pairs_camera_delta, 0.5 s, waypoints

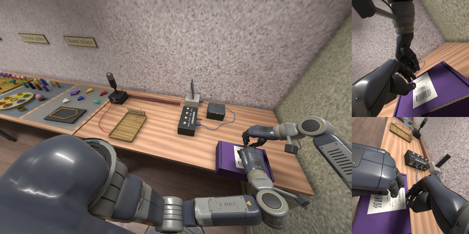R 353 136 568, 0 71 70, -73 -48 49, 2, tips 14 39 124, 21 56 126, 3 57 127, -13 57 123, -28 91 109. L 318 178 531, 13 20 97, -18 97 -17, 6, tips 16 -37 125, 25 -58 127, 6 -57 127, -10 -41 62, -21 -40 56. Base. Head 30 44. Camera 626, 0 -72 -70

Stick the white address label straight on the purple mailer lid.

R: position x=+42 y=+8 z=-64 rotation rx=-0.2 ry=+0.0 rz=+0.0 grip=+68 thumb thumb_x=+1 thumb_y=-35 thumb_z=+1 index index_x=+0 index_y=+34 index_z=-1 middle middle_x=+1 middle_y=+32 middle_z=-1 ring ring_x=+1 ring_y=+33 ring_z=-2 little little_x=+1 little_y=+0 little_z=+0 | L: position x=-60 y=-8 z=-47 rotation rx=+0.1 ry=+0.0 rz=+0.0 grip=+65 thumb thumb_x=-1 thumb_y=+33 thumb_z=+0 index index_x=-1 index_y=-31 index_z=-1 middle middle_x=+0 middle_y=-32 middle_z=-1 ring ring_x=+0 ring_y=+0 ring_z=+4 little little_x=+0 little_y=+1 little_z=+4 | base forward=+0 left=+0 turn_left=+0.0
